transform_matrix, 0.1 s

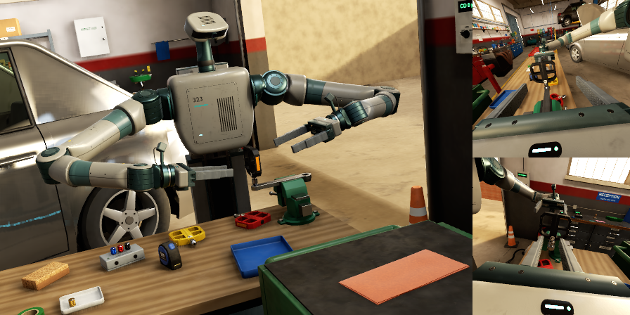R 509 -40 1008, -20 97 -15, 98 20 0, 41. L 451 171 1044, 14 -97 -22, -99 -15 1, 128. Base. Camera 2030 -235 1398, -96 15 -22, 18 97 -13
right matrix: -0.031 0.979 -0.199 0.509 0.144 0.202 0.969 -0.040 0.989 0.002 -0.147 1.008; gripper: 0.041
left matrix: 0.036 -0.989 0.141 0.451 -0.213 -0.146 -0.966 0.171 0.976 0.005 -0.216 1.044; gripper: 0.128
base: 0.000 0.000 0.000

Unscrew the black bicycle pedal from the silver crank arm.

right matrix: -0.006 0.999 -0.054 0.500 0.051 0.055 0.997 -0.034 0.999 0.003 -0.052 0.974
left matrix: 0.013 -0.991 0.136 0.486 -0.068 -0.137 -0.988 0.119 0.998 0.004 -0.069 1.049
